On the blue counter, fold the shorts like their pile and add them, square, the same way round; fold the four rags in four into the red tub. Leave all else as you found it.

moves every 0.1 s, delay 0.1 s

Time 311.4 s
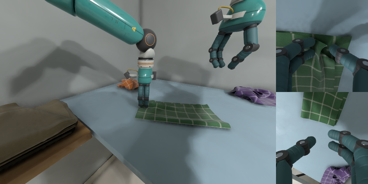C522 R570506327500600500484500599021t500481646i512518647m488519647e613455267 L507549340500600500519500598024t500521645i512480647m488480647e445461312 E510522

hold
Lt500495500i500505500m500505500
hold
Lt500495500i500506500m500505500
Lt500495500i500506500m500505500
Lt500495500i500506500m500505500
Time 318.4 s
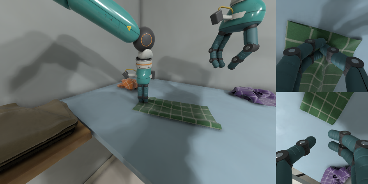C522 R570506327500600500484500599021t500481646i512518647m488519647e613455267 L507548344503599514518486597000t500505646i512498647m488496647e443457311 E510522

L499500501499500500500t500471481i500524486m500524486
L499501502498500500500t500480488i500515491m500516491
L500501502498500500500t500499496i500498497m500499497
L500500501498500500500t500512499i500486499m500487499
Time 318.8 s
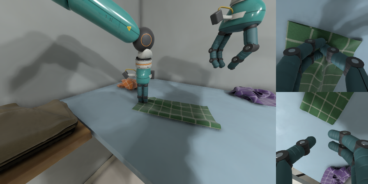C522 R570506327500600500484500599021t500481646i512518647m488519647e613455267 L506548345503599513518487598000t500505646i512498647m488496647e443457312 E510522

L500500501498500501500t500515500i500483500m500485500
L500501501t500515502i500484501m500486501
L500500502498500500500t500506501i500493501m500494501
Lm500499500
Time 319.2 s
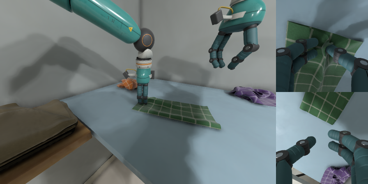C522 R570506327500600500484500599021t500481646i512518647m488519647e613455267 L506549345502599510518490598018t500519645i512483646m488483647e444458312 E510522

Lt500499500i500501500
L500501500t500499500
hold
hold
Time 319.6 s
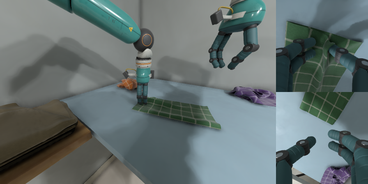C522 R570506327500600500484500599021t500481646i512518647m488519647e613455267 L506549345502600509518491598022t500520646i512481647m488481647e444459312 E510522

L500494500498500501500
L500487500497500501500
L501480501495501501500
L501475499494502501500
